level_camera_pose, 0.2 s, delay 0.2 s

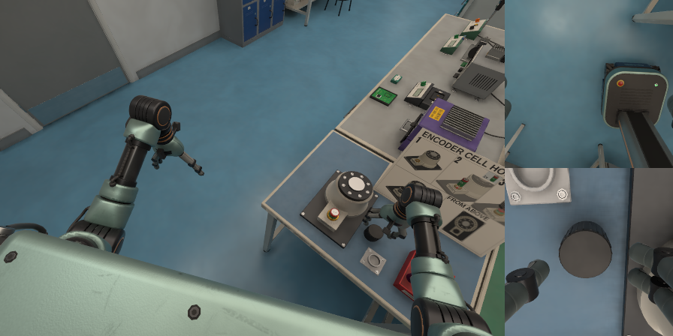R 451 784 266, 0 100 0, -74 0 67, 65, tips 0 -42 146, 12 41 147, -12 41 147. L -239 604 405, 0 100 0, 97 0 -24, 126, tips 0 75 145, 12 -74 147, -12 -74 147. Base. Camera 1664, 0 83 55, 100 0 0
R613696316500600500426500567065t500500500i500500500m500500500 L440651351500600500597500476126t500500500i500500500m500500500 B500500500

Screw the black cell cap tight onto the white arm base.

R614699316500600500426500567066
